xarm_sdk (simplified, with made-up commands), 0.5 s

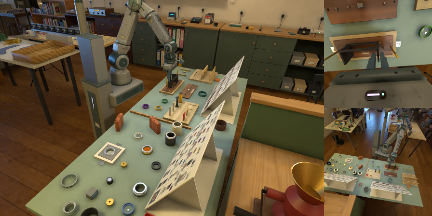R 214 -329 84, 0 0 -100, -98 -20 0, 13. Base. Camera -871 -1046 680, 68 49 -54, 59 -81 2
arm.set_servo_cartesian([214.3, -329.3, 83.7, 179.8, -0.1, -78.5])
arm.set_gripper_position(100)
base.move(0.0, 0.0, 0.0)

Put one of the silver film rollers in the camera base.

arm.set_servo_cartesian([164.6, -371.0, 145.3, 179.9, 0.0, -68.4])
arm.set_gripper_position(123)
